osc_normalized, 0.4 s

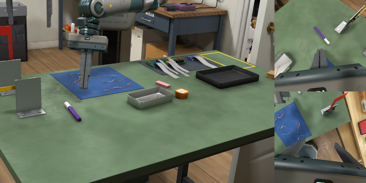R 672 -255 206, 0 0 -100, 0 -100 0, 128. L 892 -23 60, 44 -2 -90, -5 -100 0, 2. Camera 2154 134 553, -93 2 -37, -1 100 7

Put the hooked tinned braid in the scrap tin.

[0.000, 0.002, 0.001, 0.000, 0.000, 0.000, -1.00, -0.012, 0.466, 0.010, -0.007, -0.008, -0.328, 1.00]
